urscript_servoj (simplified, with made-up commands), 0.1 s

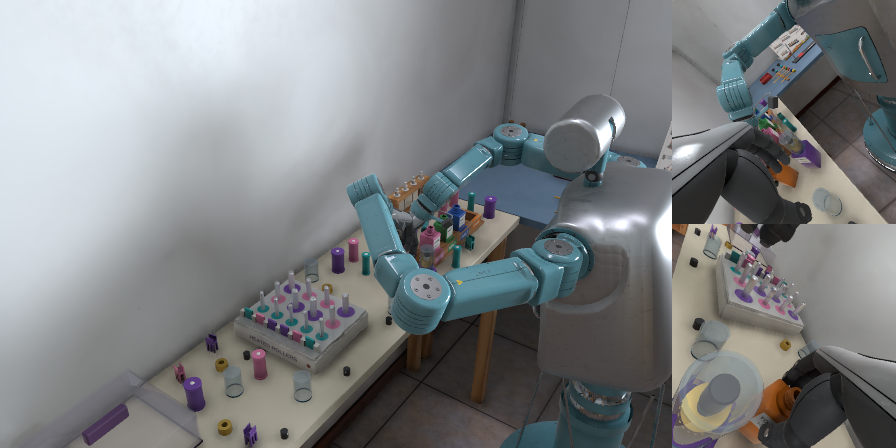R joints 109 5 -100 88 67 -54 51, 537 112 871, 0 0 -100, 74 68 0, 44, tips 15 18 124, 21 77 126, 4 76 125. L joints 107 66 -73 105 124 -83 -47, 458 250 998, 0 0 -100, 0 100 0, 52, tips 15 -14 125, 21 -81 126, 4 -80 126. Torso joints 191. Base. Camera -172 1290 1784, 53 -68 -50, -80 -60 -2
right: servoj([1.8982, 0.0855, -1.7453, 1.5440, 1.1643, -0.9492, 0.8982])
right: rq_move(139)
right: set_thumb([0.015, 0.018, 0.124])
right: set_index([0.021, 0.077, 0.126])
right: set_middle([0.004, 0.076, 0.125])
left: servoj([1.8597, 1.1441, -1.2811, 1.8283, 2.1613, -1.4487, -0.8123])
left: rq_move(117)
left: set_thumb([0.015, -0.014, 0.125])
left: set_index([0.021, -0.081, 0.126])
left: set_middle([0.004, -0.080, 0.126])
set_torso([0.191])
set_base([0.000, 0.000, 0.0000])

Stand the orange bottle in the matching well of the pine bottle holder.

right: rq_move(185)
right: set_thumb([0.015, 0.019, 0.124])
right: set_index([0.021, 0.070, 0.126])
right: set_middle([0.004, 0.073, 0.125])
left: set_thumb([0.015, -0.013, 0.125])
